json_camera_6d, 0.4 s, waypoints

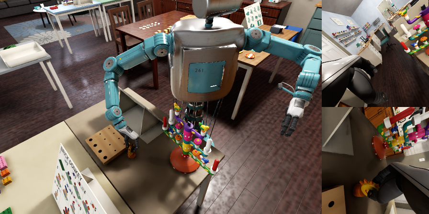R -164 233 980, -9 95 30, 96 16 -22, 9, tips 15 33 124, 21 57 125, 4 58 125. L 532 93 761, -11 87 48, 50 -37 78, 59, tips 15 -10 124, 22 -84 125, 4 -84 125. Base. Camera 1628, -3 -74 -67
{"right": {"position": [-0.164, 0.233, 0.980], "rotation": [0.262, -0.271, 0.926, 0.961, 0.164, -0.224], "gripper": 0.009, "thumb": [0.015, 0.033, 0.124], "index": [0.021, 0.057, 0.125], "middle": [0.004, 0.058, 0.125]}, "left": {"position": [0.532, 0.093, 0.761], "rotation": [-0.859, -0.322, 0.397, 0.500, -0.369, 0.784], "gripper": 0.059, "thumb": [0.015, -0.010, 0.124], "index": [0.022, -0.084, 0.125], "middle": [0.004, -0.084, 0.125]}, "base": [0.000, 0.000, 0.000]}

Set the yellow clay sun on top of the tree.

{"right": {"position": [-0.163, 0.215, 0.964], "rotation": [0.258, -0.271, 0.927, 0.962, 0.161, -0.221], "gripper": 0.000, "thumb": [0.017, 0.052, 0.117], "index": [0.020, 0.045, 0.121], "middle": [0.005, 0.052, 0.122]}, "left": {"position": [0.532, 0.093, 0.761], "rotation": [-0.859, -0.322, 0.397, 0.500, -0.369, 0.784], "gripper": 0.059, "thumb": [0.015, -0.010, 0.124], "index": [0.022, -0.083, 0.125], "middle": [0.004, -0.084, 0.125]}, "base": [0.000, 0.000, 0.000]}
